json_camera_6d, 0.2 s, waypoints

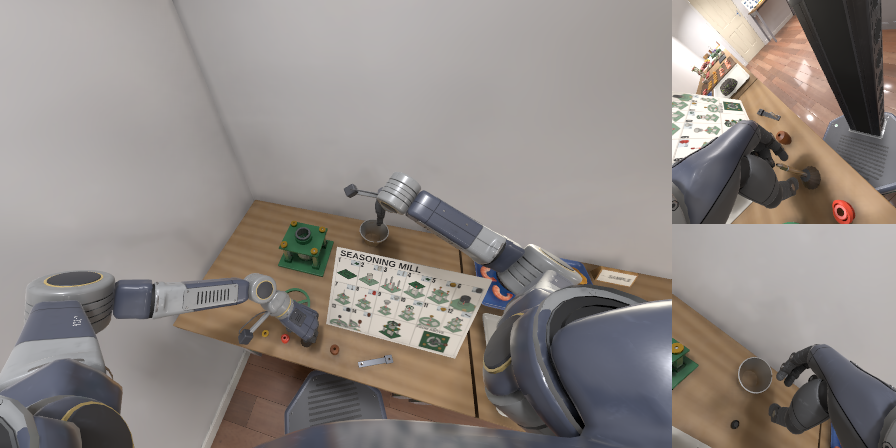R 135 -24 689, 0 62 79, 20 -77 60, 32, tips 15 23 124, 24 70 125, 6 70 126, -10 40 66, -21 39 60. L -94 334 674, 0 61 79, -90 -35 27, 14, tips 15 -26 124, 15 -67 125, 6 -44 74, -10 -40 66, -22 -39 60. Base. Camera 819, 0 -62 -79
{"right": {"position": [0.135, -0.024, 0.689], "rotation": [-0.979, -0.163, 0.123, 0.205, -0.770, 0.605], "gripper": 0.032, "thumb": [0.015, 0.023, 0.124], "index": [0.024, 0.070, 0.125], "middle": [0.006, 0.070, 0.126], "ring": [-0.010, 0.040, 0.066], "little": [-0.021, 0.039, 0.060]}, "left": {"position": [-0.094, 0.334, 0.674], "rotation": [-0.438, 0.709, -0.552, -0.899, -0.347, 0.268], "gripper": 0.014, "thumb": [0.015, -0.026, 0.124], "index": [0.015, -0.067, 0.125], "middle": [0.006, -0.044, 0.074], "ring": [-0.010, -0.040, 0.066], "little": [-0.022, -0.039, 0.060]}, "base": [0.000, 0.000, 0.000]}

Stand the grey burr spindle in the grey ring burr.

{"right": {"position": [0.135, -0.024, 0.689], "rotation": [-0.979, -0.162, 0.125, 0.205, -0.771, 0.602], "gripper": 0.031, "thumb": [0.014, 0.023, 0.124], "index": [0.024, 0.071, 0.125], "middle": [0.006, 0.070, 0.126], "ring": [-0.010, 0.040, 0.066], "little": [-0.021, 0.039, 0.059]}, "left": {"position": [-0.094, 0.333, 0.674], "rotation": [-0.435, 0.707, -0.557, -0.900, -0.343, 0.267], "gripper": 0.004, "thumb": [0.015, -0.034, 0.124], "index": [0.015, -0.061, 0.125], "middle": [0.006, -0.043, 0.075], "ring": [-0.010, -0.040, 0.066], "little": [-0.021, -0.039, 0.060]}, "base": [0.000, 0.000, 0.000]}
